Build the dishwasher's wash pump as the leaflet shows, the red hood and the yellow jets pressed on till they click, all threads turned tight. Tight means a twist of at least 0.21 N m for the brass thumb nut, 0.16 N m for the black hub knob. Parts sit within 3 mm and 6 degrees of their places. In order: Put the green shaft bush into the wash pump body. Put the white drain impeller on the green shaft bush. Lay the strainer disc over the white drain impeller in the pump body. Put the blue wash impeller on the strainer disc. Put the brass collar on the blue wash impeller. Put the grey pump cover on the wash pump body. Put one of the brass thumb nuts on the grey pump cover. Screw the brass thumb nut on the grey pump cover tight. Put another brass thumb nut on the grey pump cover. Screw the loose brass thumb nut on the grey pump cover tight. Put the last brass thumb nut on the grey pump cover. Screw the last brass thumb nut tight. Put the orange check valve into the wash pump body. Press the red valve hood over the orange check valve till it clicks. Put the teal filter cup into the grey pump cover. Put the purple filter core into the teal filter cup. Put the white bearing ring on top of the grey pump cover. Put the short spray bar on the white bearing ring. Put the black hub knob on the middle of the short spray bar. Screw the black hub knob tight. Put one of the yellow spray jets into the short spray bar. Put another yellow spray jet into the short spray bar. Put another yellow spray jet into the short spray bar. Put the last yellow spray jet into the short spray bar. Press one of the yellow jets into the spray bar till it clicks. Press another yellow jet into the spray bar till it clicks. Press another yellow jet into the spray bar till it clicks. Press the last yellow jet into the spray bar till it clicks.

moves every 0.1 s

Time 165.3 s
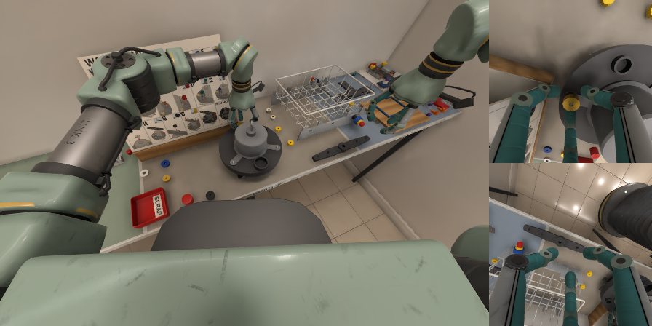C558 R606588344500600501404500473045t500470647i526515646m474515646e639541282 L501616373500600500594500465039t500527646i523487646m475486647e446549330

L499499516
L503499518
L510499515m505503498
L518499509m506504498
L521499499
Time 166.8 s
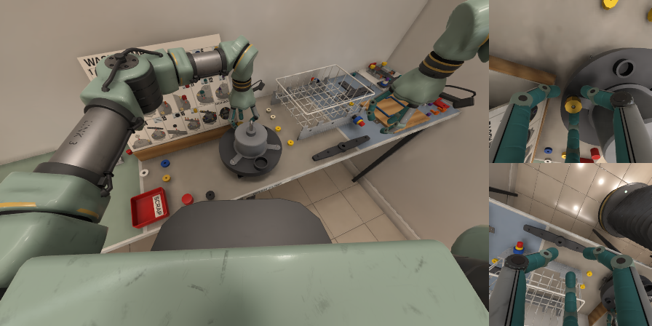C558 R606588344500600501404500473045t500470647i526515646m474515646e639541282 L501616375500600500594500465042t500527646i523487646m469489648e447550330

L502499517m503498500
L511498515m507499499
L518498509m509500498
L522498500m511502497
L521498488m510505497
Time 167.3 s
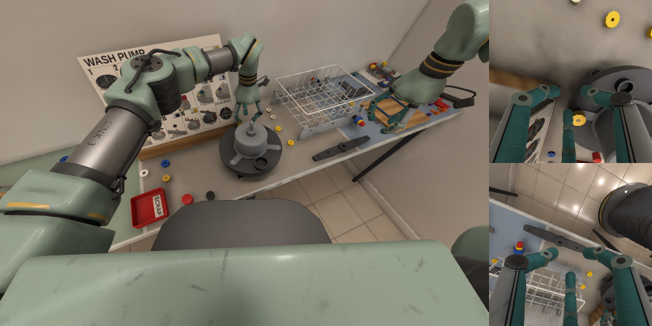C558 R607588344500600501404500473045t500470647i526515646m474515646e639541282 L507617381500600500594500465040t500527646i523487646m477480647e458550329

L514498479m507506498
L505499473m501508499
L493500475m496507501
L484500481m492504503
L479500491m490500504
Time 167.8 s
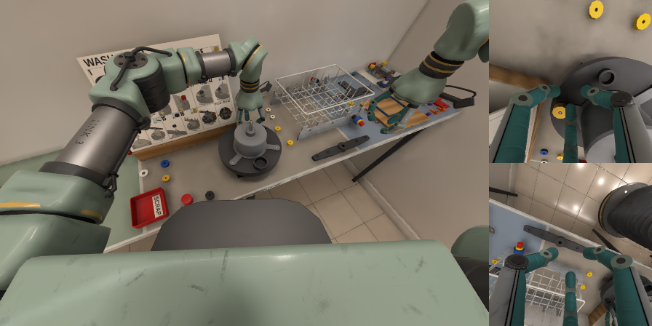C558 R606588344500600501404500473045t500470647i526515646m474515646e638541282 L507616373500600500594500465031t500527646i523487646m485492643e451549330

L479501500m489496504
L481501508m490493504
L485500513m493490503
L491499518m498489502
L500499519m504492500
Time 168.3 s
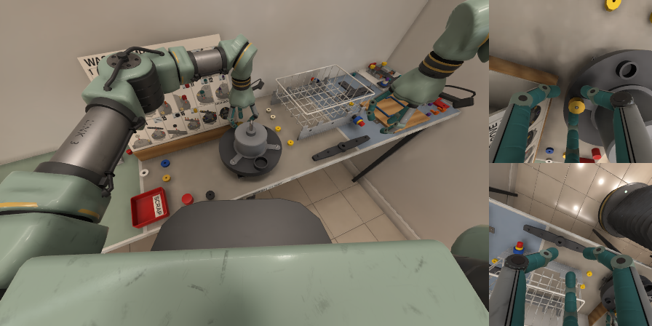C558 R606588344500600501404500473045t500470647i526515646m474515646e639541282 L501616378500600500594500466043t500527646i523487646m469485648e448549330

L510499515m506497499
L518499508m507499499
L521498499m506501499
L520498489m506504499
L513498479m503507499
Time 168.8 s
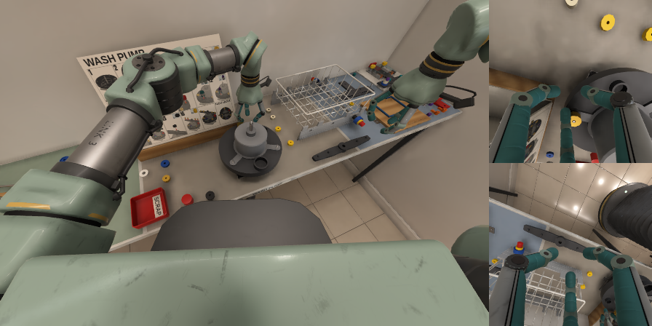C558 R606588344500600501404500473045t500470647i526515646m474515646e638541282 L509616380500600500594500465038t500527646i523487646m482479646e458549329

L504499474m499509500
L493496476m494507501
L487488484m491504502e480496501
L479485491499494499500m490500502e479496501
L472487494497484499500m492498502e476499500
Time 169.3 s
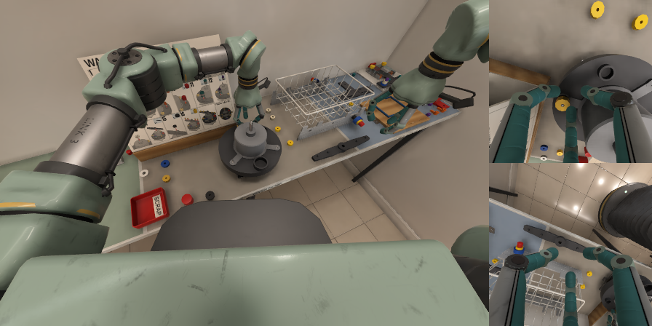C558 R606588344500600501404500473045t500470647i526515646m474515646e638541282 L505613373500600500595500469037t500527646i523487646m477489646e449548330

L473495496496476499500m497498501
L484501497495472499500m500498500
L494507498495471500500
L499512498495471500500m501499500
L500512499497477500500
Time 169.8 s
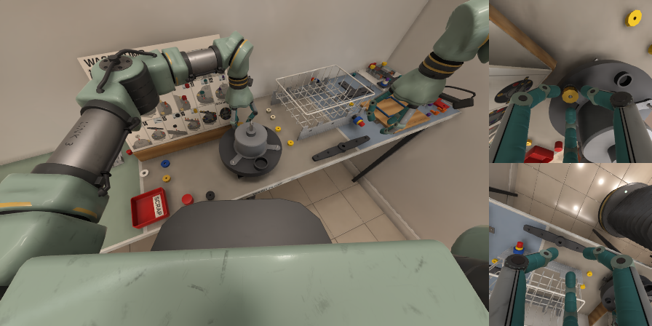C558 R607588344500600501404500473045t500470647i526515646m474515646e639541282 L500615372503600493599498513038t500527646i523487646m476487647e444550330

L499507499498487500500
hold
L498499498500499500500
hold
hold
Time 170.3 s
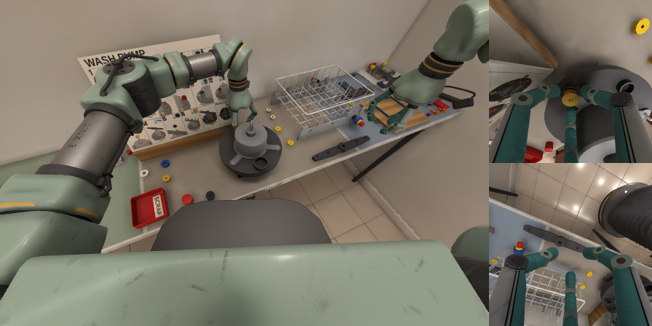C558 R606588344500600501404500473045t500470647i526515646m474515646e639541282 L500617372503600492598498520038t500527646i523487646m476486647e444552330

hold
L499498499t500495500i494504500m505503500
Li492505500
Lt500495500i496502500m505503500
Lt500495500i496502500m505503500
Lt500495500i500499500m505502500
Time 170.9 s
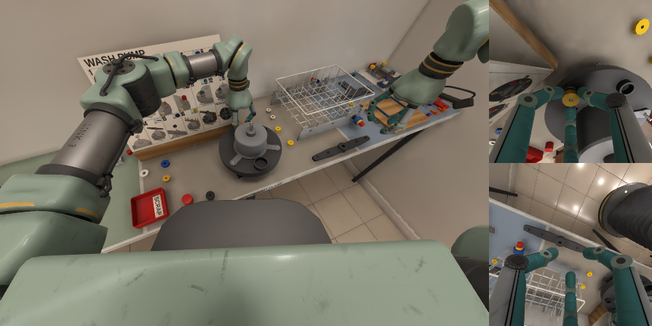C558 R606588344500600501404500473045t500470647i526515646m474515646e639541282 L500617372503600492598499520026t500521646i518490647m481489647e444552330

Lt500490495i485508492m515508492
Lt500478487i470517479m529517479
Lt500474483i466520473m534520472
L499498499500502500500t500478487i471517479m529518478
L499497498501506499500t500480489i475516482m526516481
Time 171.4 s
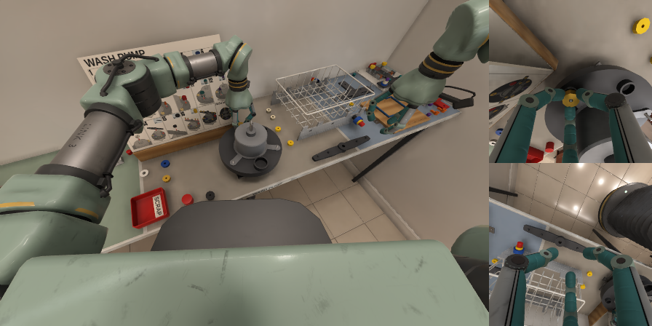C558 R606588344500600501404500473045t500470647i526515646m474515646e639541282 L500617372503600492598499519020t500518645i514490645m485490646e444552330

L499497498501509499500t500480488i474517481m526517480
L499497498501510499500t500479488m527517480
L500497498500511499500
L500497498500511499500t500477487i473518479m529517479
L500497498500511499500i473519479
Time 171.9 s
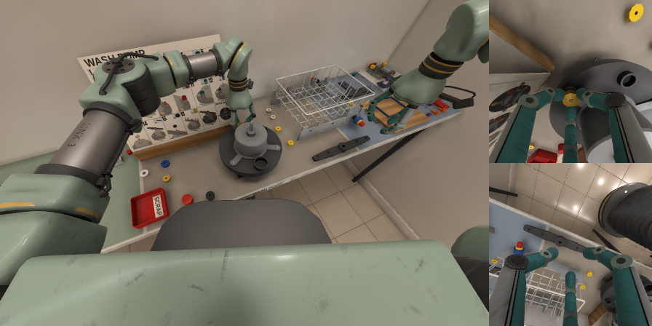C558 R606588344500600501404500473045t500470647i526515646m474515646e639541282 L500617372503600492600497502020t500518645i514490645m484491646e444552330

L500497498500511499500t500474484i470521475m532519474
L499497498500511499500t500471481i467523470m535521469
L499497498501511499500t500468479i464524466m538522465
L499497498501511499500
L499497498500511498500t500473483i469522473m533520473
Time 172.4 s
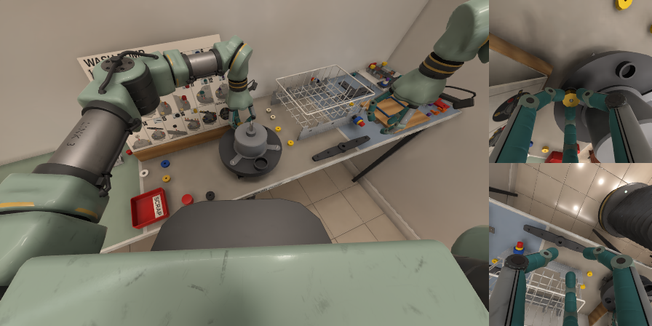C558 R607588344500600501404500473045t500470647i526515646m474515646e639541282 L500617372503600492599496485019t500518645i514491645m485490645e444551330

L499497498500511498500t500478487i475519480m527517480
L500497498500511499500
L500497498501511499500t500474484i471521475m530520475
L500497498501511499500i471521476m530519476
L500497498500510499500t500473483i470522474m531520474
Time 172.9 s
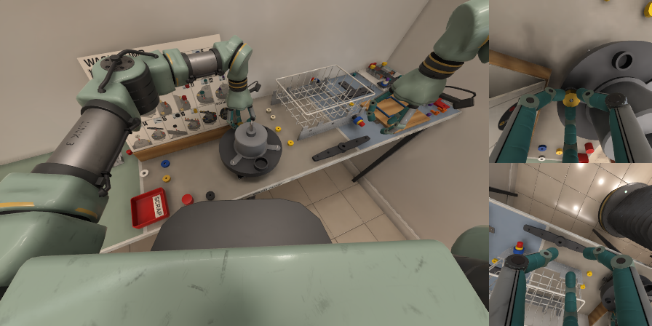C558 R607588344500600501404500473045t500470647i526515646m474515646e639541282 L500617372503600492594495468019t500519645i514491645m485491645e445550330

L500497498500510499500t500470481i467524470m534522470
L500497498500511499500t500467478i465525465m537523465
L499497498500511498500
L499497498500509499500
Lt500468478i465525466m536523466
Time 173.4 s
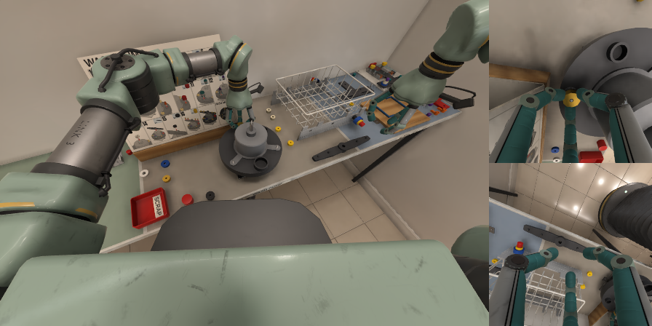C558 R607588344500600501404500473045t500470647i526515646m474515646e639541281 L500617372503600492589493454019t500519645i514491645m485491645e445550330

hold
Lt500470480i468524470m533522470
Lt500467477i465526465m537524465
hold
Lt500482491i479515486m521514486
Lt500499500i499500500m501500500
Lt500501500i501499500m499499500
Lt500502500i502499500m498499500
Lt500503499i502499499m498499499
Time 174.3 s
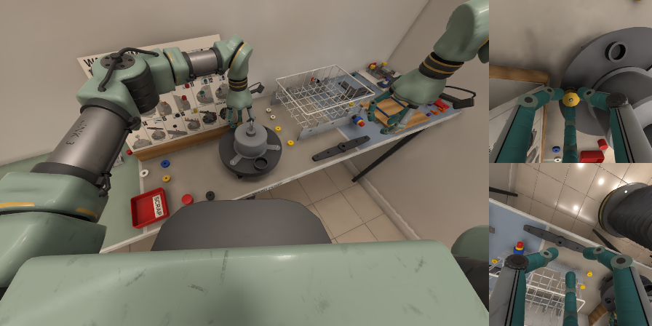C558 R606588344500600501404500473045t500470647i526515646m474515646e639541282 L500617372503600492588494453025t500521646i516489646m482489646e445549330

L499499498t500505500i505498500m496498500
Li507498500m495498500
Lt500503501i505498501m496498501
L499499498502498500500
L499499498504494501500
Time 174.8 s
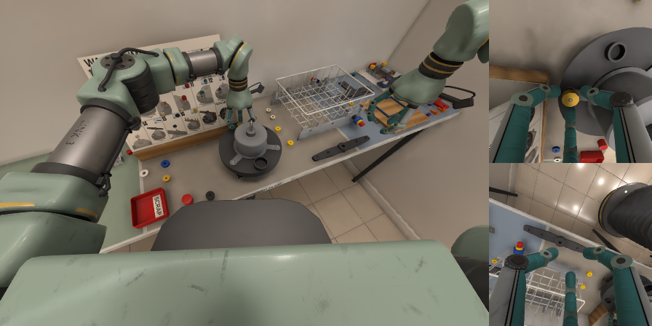C558 R606588344500600501404500473045t500470647i526515646m474515646e639541282 L500617372503600492588494453036t500526646i523487646m478487646e445550330

L501499500505491502500t500501500i501500500m499500500
L505499503506490503500
L506498507505492502500
L501498512503495501500
L499498516
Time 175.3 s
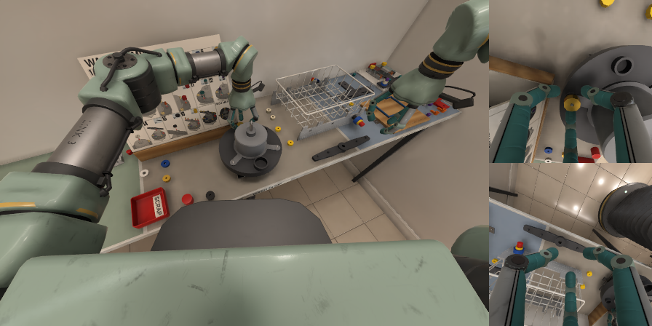C558 R606588344500600501404500473045t500470647i526515646m474515646e639541282 L501617375500600500594500465040t500527646i523487646m473485647e446549330

L503499518m504502499
L511499515m505502499
L518499509m506504498
L521499499m504504499
L520498488
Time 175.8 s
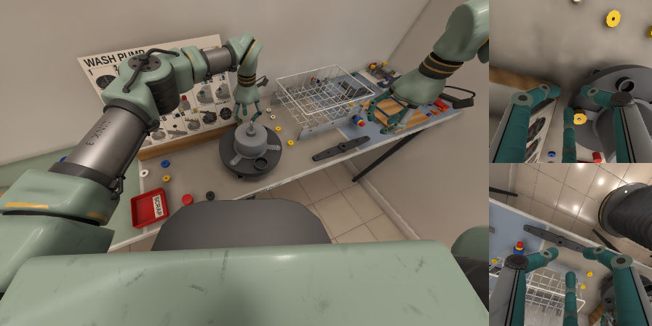C558 R607588344500600501404500473045t500470647i526515646m474515646e639541282 L506617381500600500594500465037t500527646i523487646m479484646e457550329

L512499480m500505500
L502499475m497504500
L491500478m496502501e478504502
L483499483m494499502
L480500492m495498502
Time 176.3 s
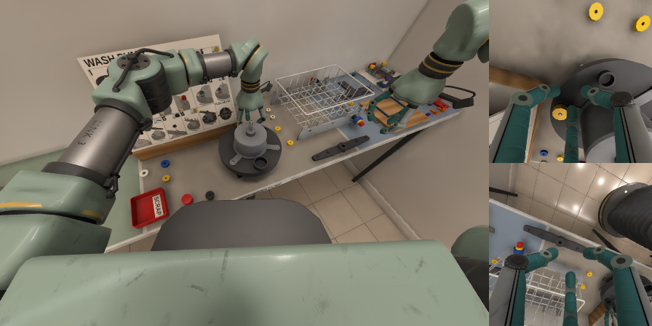C558 R606588344500600501404500473045t500470647i526515646m474515646e638541282 L507616373500600500594500465035t500527646i523487646m479492645e450550330

L480499500m495495502
L483499508
L487498514m499496500
L493498518
L501498519m505497499
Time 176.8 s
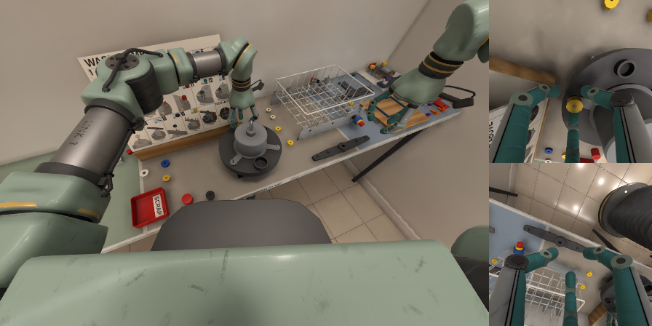C558 R606588344500600501404500473045t500470647i526515646m474515646e639541282 L501617377500600500594500465042t500527646i523487646m469487648e448550330

L510499516m508498499
L519498510m511500498
L522498499m508502498
L520498488m505503499
L512499480m503503499
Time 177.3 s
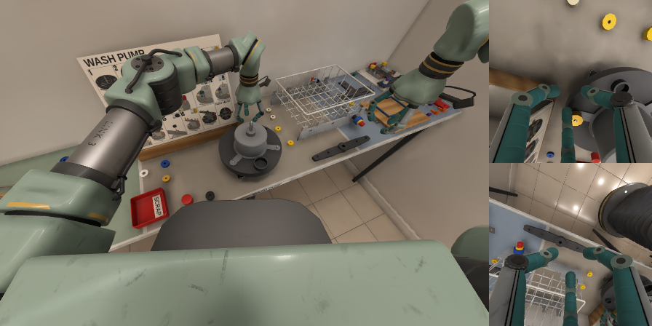C558 R606588344500600501404500473045t500470647i526515646m474515646e638541282 L508616380500600500594500465037t500527646i523487646m482482645e458550329

L503499475m500503500
L493495478m496502501
L487487486m492500503
L480484492499494500500m489499504
L472487495498484499500m488498504
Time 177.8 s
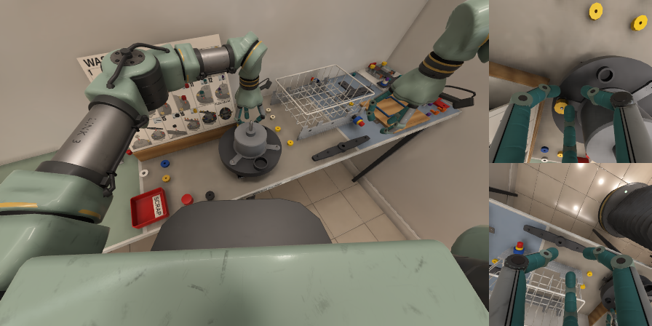C558 R606588344500600501404500473045t500470647i526515646m474515646e638541282 L506613373500600500594500467036t500527646i523487646m480487646e449547330

L473494495496476499500m495500501
L483501497495472499500m500500499
L494507498495471500500
Re499500502 L499512499495471500500e507518501
L500512499496477500500
